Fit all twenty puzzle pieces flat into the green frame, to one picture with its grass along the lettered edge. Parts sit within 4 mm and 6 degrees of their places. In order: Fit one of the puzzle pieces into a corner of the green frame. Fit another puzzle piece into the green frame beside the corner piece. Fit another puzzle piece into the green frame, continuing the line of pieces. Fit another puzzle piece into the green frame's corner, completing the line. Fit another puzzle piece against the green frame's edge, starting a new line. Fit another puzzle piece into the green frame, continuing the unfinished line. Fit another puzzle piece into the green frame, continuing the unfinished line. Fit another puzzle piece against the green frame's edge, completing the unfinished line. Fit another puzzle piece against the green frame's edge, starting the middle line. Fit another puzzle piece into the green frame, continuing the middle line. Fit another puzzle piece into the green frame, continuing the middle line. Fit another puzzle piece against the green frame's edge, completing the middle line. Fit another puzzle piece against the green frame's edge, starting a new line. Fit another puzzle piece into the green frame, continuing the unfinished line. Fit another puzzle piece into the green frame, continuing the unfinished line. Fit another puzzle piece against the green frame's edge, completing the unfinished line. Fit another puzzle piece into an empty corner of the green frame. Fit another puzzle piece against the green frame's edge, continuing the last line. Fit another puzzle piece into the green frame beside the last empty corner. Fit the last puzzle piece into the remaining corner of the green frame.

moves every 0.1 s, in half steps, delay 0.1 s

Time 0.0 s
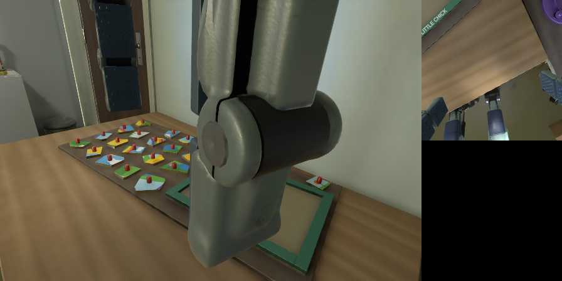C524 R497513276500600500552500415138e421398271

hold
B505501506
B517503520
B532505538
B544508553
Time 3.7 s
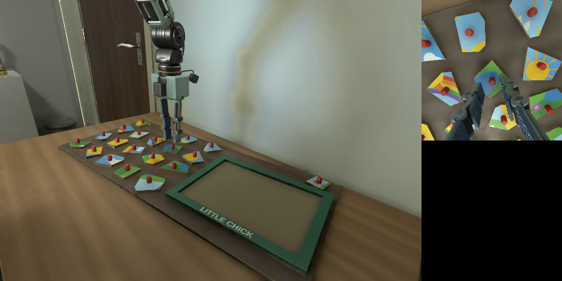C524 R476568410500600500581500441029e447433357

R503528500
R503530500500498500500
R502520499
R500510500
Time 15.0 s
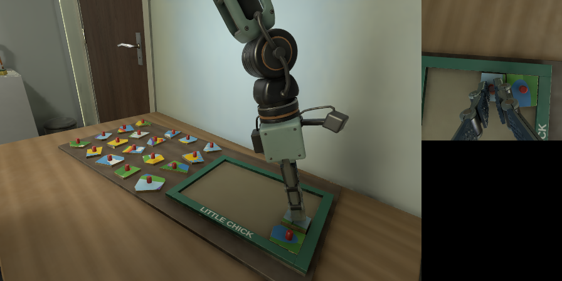C524 R548571332531595491472500404010e472436337

hold
hold
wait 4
R500502497
hold
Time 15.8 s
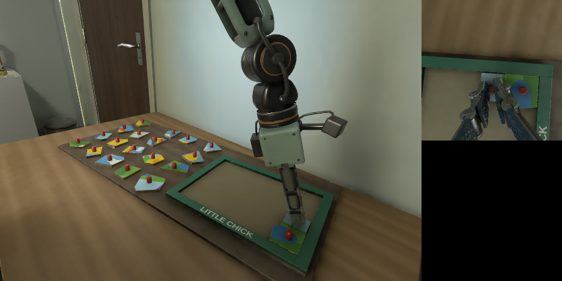C524 R547572332531595491472500404010e472436337

hold
R500502500500500500518
hold
hold
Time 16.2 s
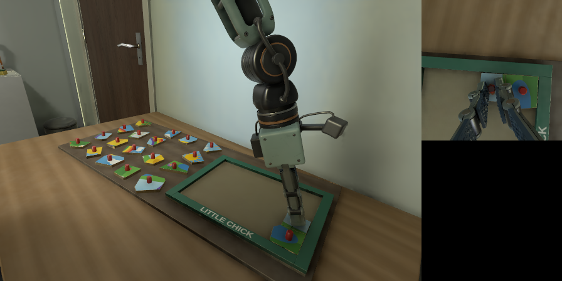C524 R547573331531595491472500404023e472436337

hold
R500488500
R500470500
R490466507500494500500
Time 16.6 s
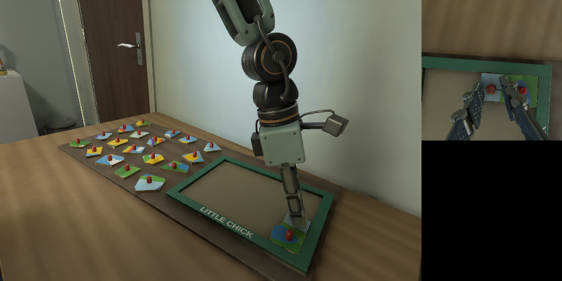C524 R548571332531595491472501404029e472436337

R472482520499484498500
R446496541496472498500
R418498564494456499500
R398496578493446497500
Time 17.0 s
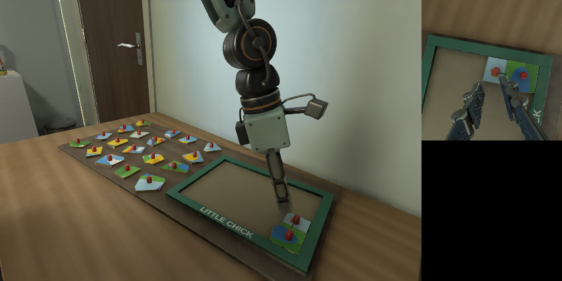C524 R536567340534594496493499400029e464427337

R395496577493444497500
R393498581492444499500
R393498581490444500500
R393500581491444501500
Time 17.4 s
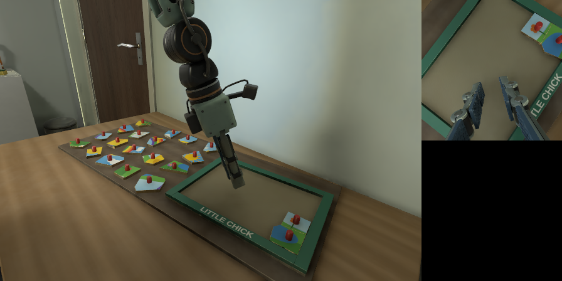C524 R516566355536593504530493405029e455422341

R395500580491444501500
R393498581491444501500
R394500578490446503500
R395500577490444503500
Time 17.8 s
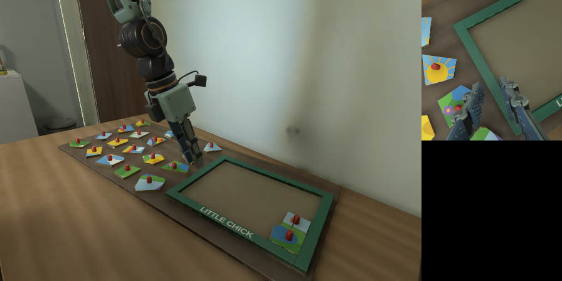C524 R490566374531594513570487430029e438419350

R394500578488444504500
R392500579489444505500
R393502581489444505500
R395502577489446505500
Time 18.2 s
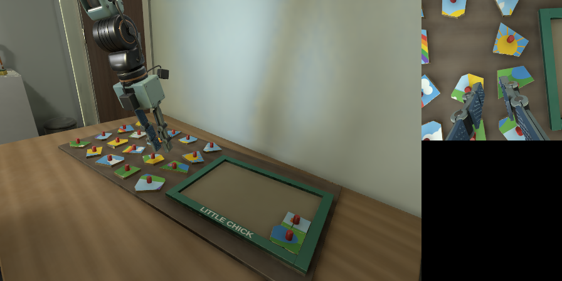C524 R469566389524596516591484461029e429418353

R394502578487446507500
R395504577487446507500
R395504580486446508500
R392502579486444508500
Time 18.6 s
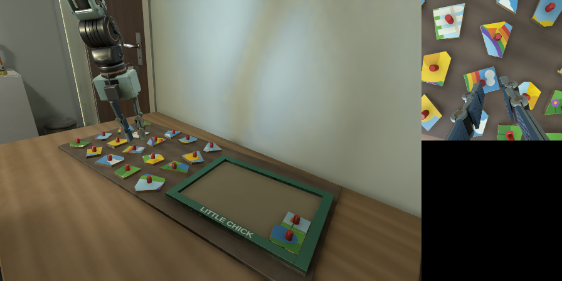C524 R443567408512598513599487508029e422421358

R392504579486444508500
R395504577487446509500
R402504573487450509500
R417506562489458508500
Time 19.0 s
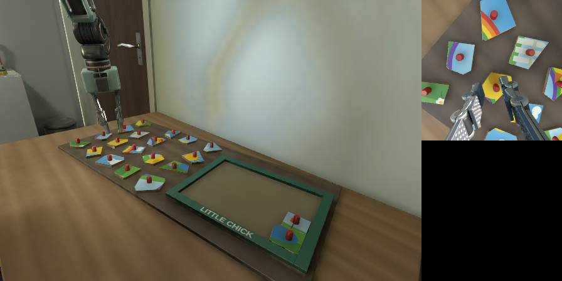C524 R423567423504600506590494543029e421427363

R443516541492472506500
R467516523496484505500
R489508508500494503500
R498500501
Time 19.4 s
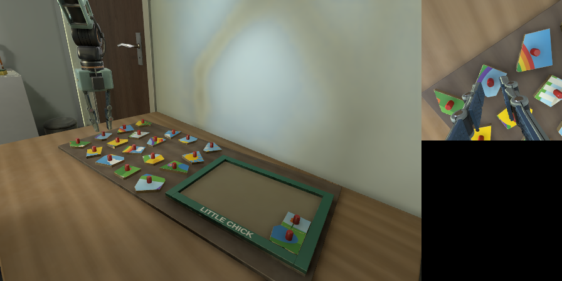C524 R412570431499600500580500560029e420436369

hold
hold
R502512499
R500520497
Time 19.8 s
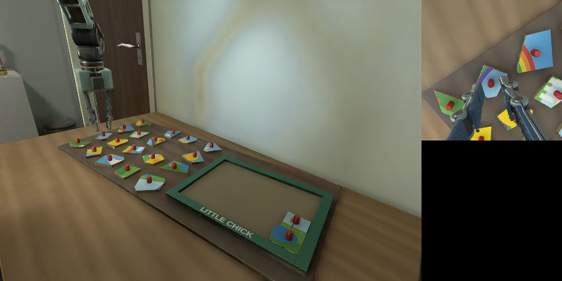C524 R412570431499600501580500560029e420436369

R499522498
R500514500
R500508500
R500504500500500500472
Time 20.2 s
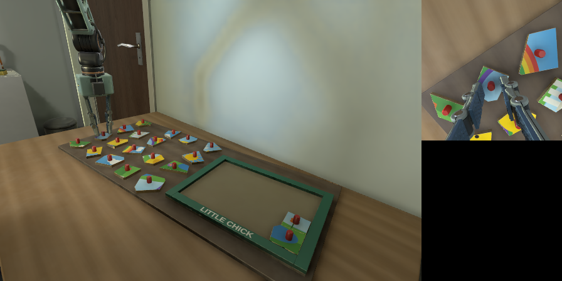C524 R412574430499600501580500559029e420439371

hold
hold
hold
hold
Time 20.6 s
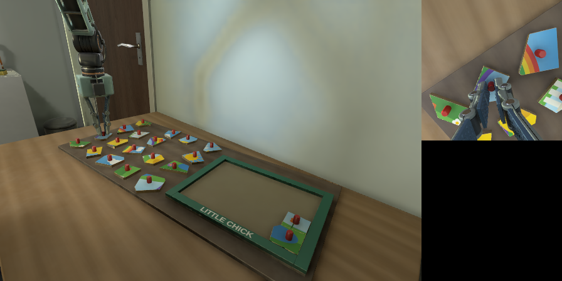C524 R412574430499600501580500559011e420439371

hold
R500496500
R500476500
R502456499500502500500
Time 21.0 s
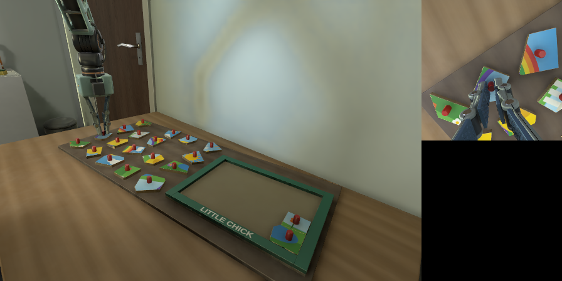C524 R412572431499600501580500559011e420438370

R518452487500508500500
R539462475500516500500
R569478458498530501500
R591492442498540501500
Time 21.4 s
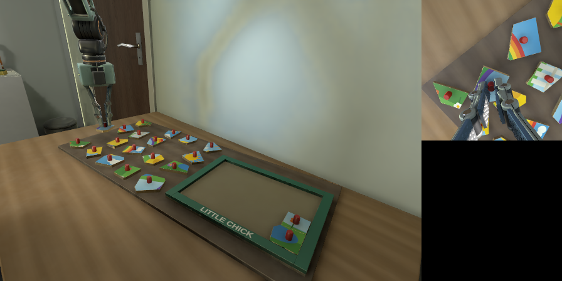C524 R418564427499600501585500552011e422431366

R604498436500544500500
R607496433500546500500
R606496432498546501500
R604498433498546501500
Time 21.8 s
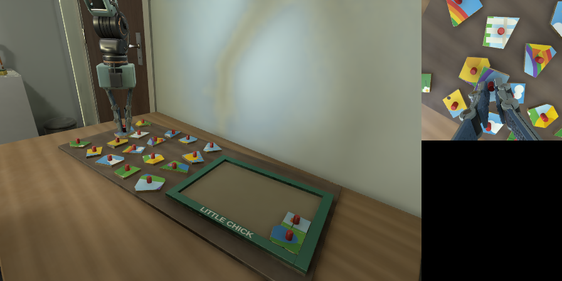C524 R440563413499600502598500521011e431425359

R603498434497546500500
R602498437499546498500
R604498433499546498500
R604498433500546500500
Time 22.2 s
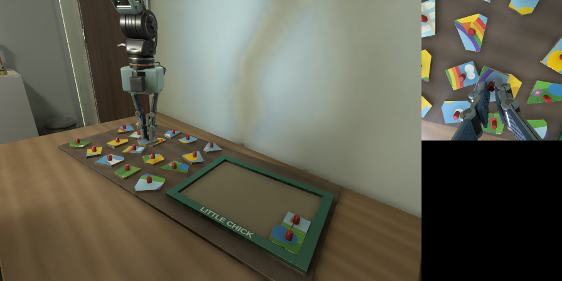C524 R463563399500600501599501486011e441422352

R603500434500544500500
R603500434499544498500
R603500434499546498500
R601500435500546500500
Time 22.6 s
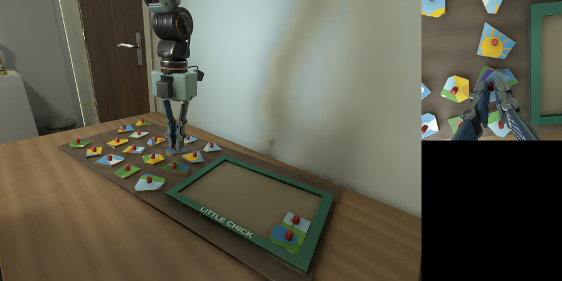C524 R488563383500600501586501449011e453422343

R604500436500544500500e541514475
R606502434500544500500e543518477
R603502434500544500500e543522477
R603502434499546498500
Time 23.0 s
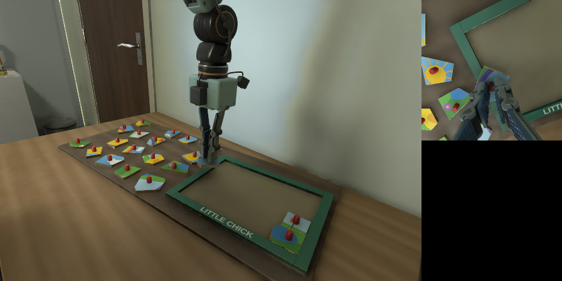C524 R508563370499600501568501426011e461425339

R604502436500546497500
R606502434500546497500
R604502433500544500500
R603502434500544500500
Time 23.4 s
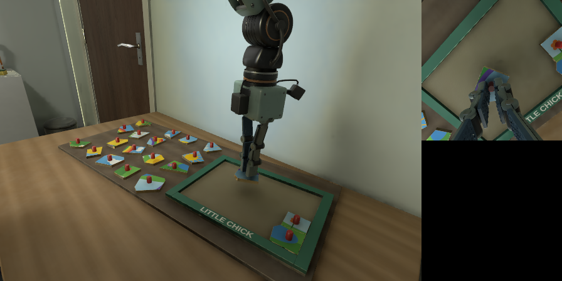C524 R531564356500600501538501408011e470431334

R598504437500544497500
R593504441500540497500
R569510458500528500500
R546516472499520498500
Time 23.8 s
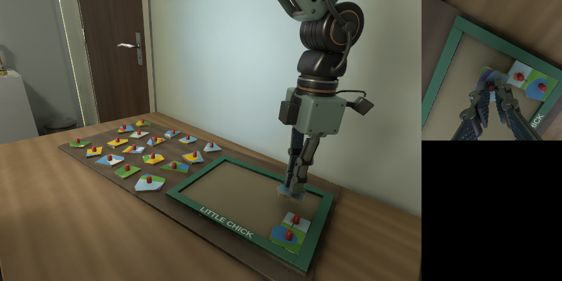C524 R553565342499600501507501400011e483444327

R519524489
R506526498500502497500
R500518500
R500506500
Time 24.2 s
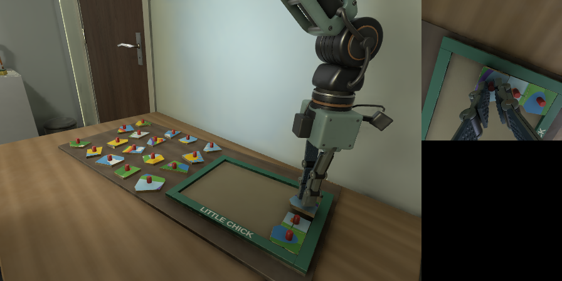C524 R556570340500600501502501400011e485449327

R498500501
hold
hold
R500500500
hold
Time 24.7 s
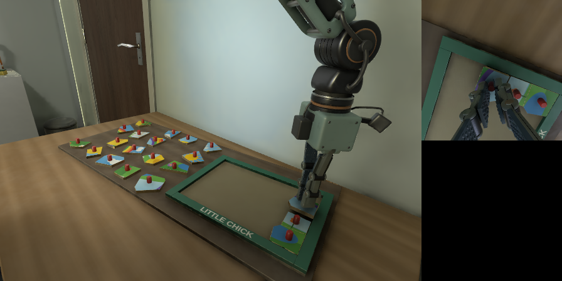C524 R555570341500600501502501400011e484449327

R499500498
R496500498
R496502498
R498504501
R500508500
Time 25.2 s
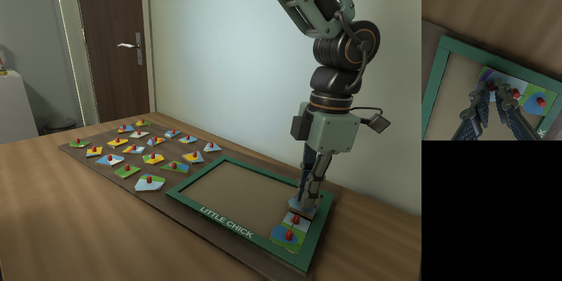C524 R555570340501600501502501400011e484448327

R500512500
R500512497
R501512494
hold
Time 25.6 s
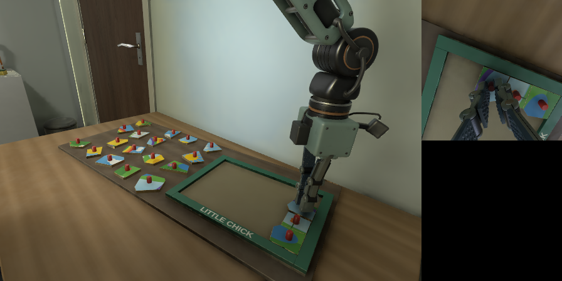C524 R555572340500600501502501400011e485450327

hold
hold
R502502499500502500517
hold
R502502499500500500500
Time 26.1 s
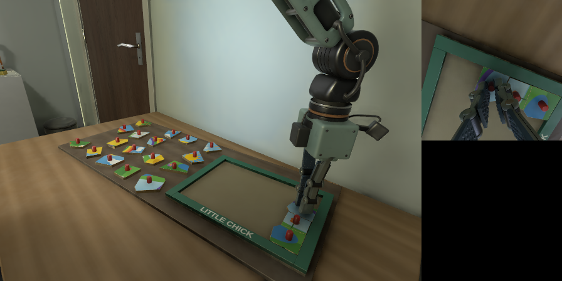C524 R555573340500600501502501400013e485450326

hold
R498498501
hold
R500488500
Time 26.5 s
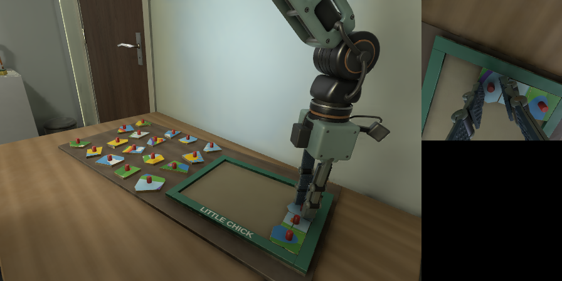C524 R555573340500600501502501400028e485450326

R501470502
R490466507500498500500
R473480517500496500500
R446496534500496500500
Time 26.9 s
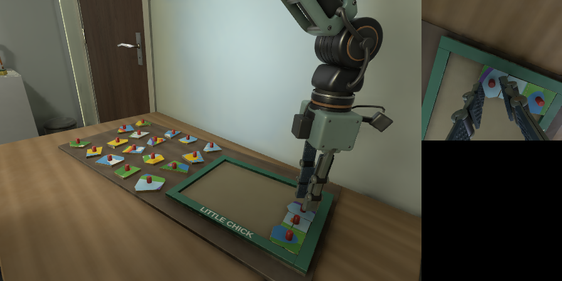C524 R554568341501600501503501400028e483445327

R420498553500494500500
R401496561498492501500
R399496562498492501500
R399496562498492501500
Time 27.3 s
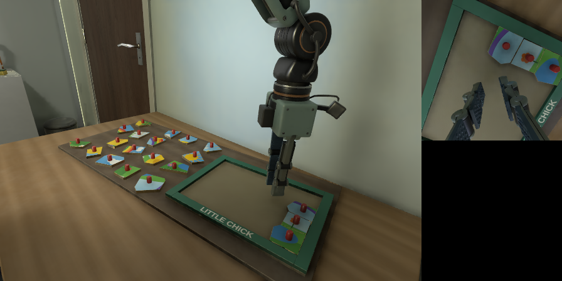C524 R538567350501600501507501400028e475437332

R396496564501492502500
R398498563501492502500
R398500563500492503500
R396500564498492501500
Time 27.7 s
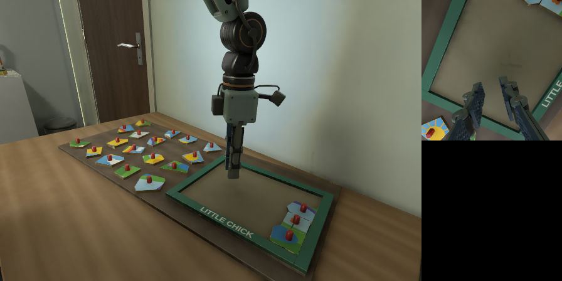C524 R513567365501600501514501401028e461428342

R399500562498492501500
R398500563500492503500
R400500564501492502500
R398502563501492502500
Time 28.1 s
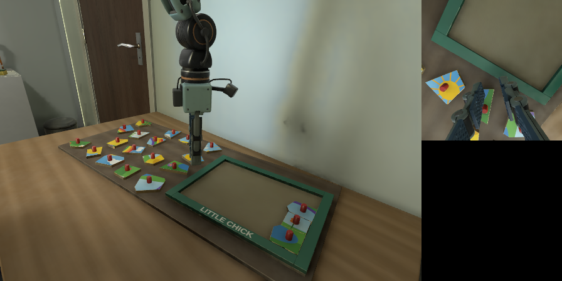C524 R494566378500600501519500402028e451425348

R398502563500492500500
R398502563500492500500
R398504563501492502500
R399504562500492503500
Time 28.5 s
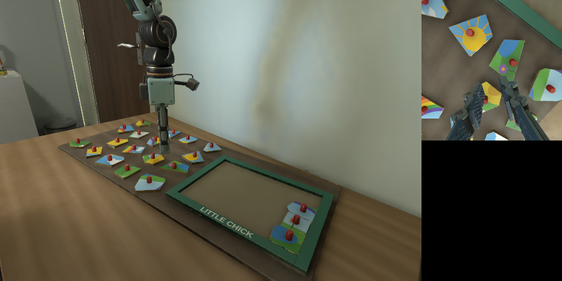C524 R471567391500600501525501403028e437424355

R404504559498492501500
R418508551500494500500
R444514535501496502500
R473514517501498502500
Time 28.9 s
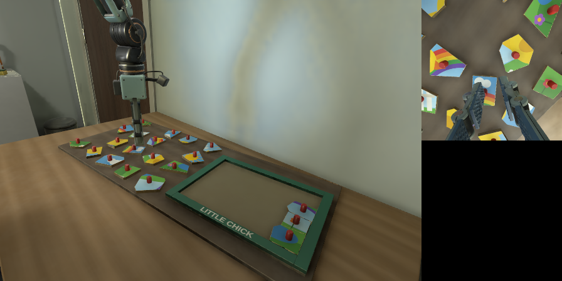C524 R449569404500600500531500405028e423426362

R489508508
hold
hold
hold
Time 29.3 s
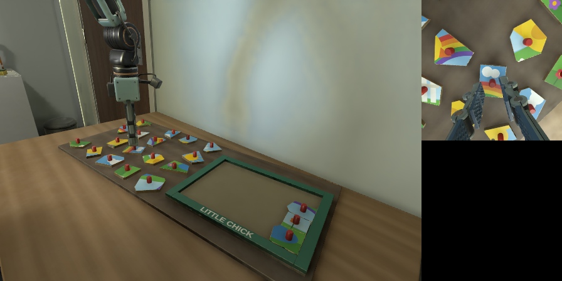C524 R447570406500600500531501405028e423427363

R502510499
R500520497
R499520498
R498514501
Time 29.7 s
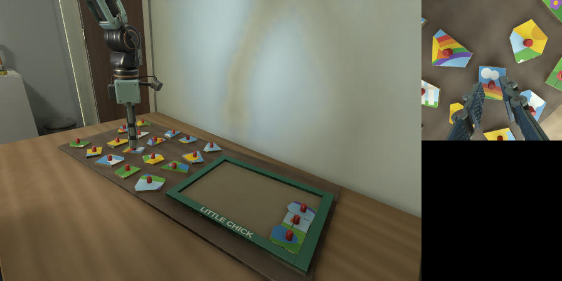C524 R447573406499600500531501405028e424429364

R501508502
R500504500500498500472
hold
hold
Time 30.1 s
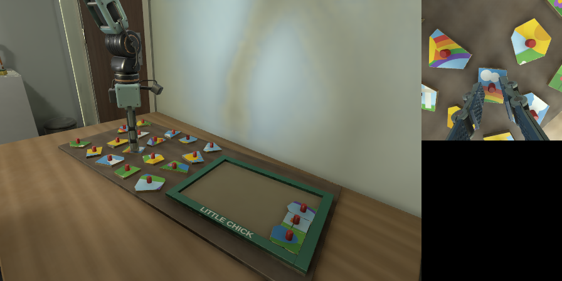C524 R447574406499600501532501405026e424430364

hold
hold
hold
R500496500
